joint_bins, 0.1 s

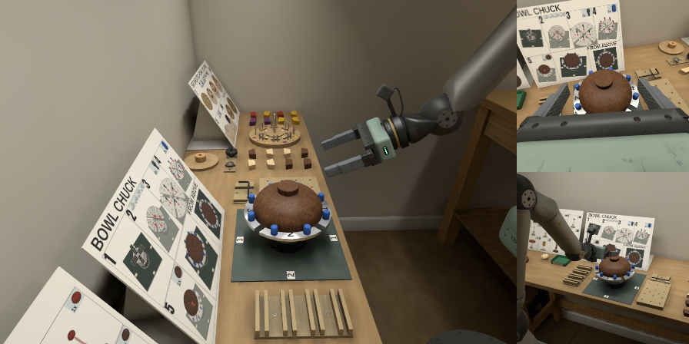R joints 39 12 33 136 7 -31 -12, 569 -73 237, 89 -11 -43, -12 -99 1, 110. Torso joints 498. Base. Camera 715 541 556, 1 -87 -50, -100 0 -2

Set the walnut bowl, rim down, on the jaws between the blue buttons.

done
